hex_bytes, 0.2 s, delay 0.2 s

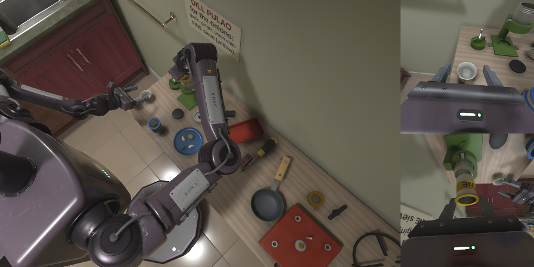R -158 715 579, -30 81 51, -77 11 -63, 56. L -389 884 596, 63 50 59, 69 0 -73, 78. Base. Camera 952, -10 92 39, 99 11 0

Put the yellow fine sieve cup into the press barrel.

8157BF84A8047FA8A19298008008008008008004B2800800800
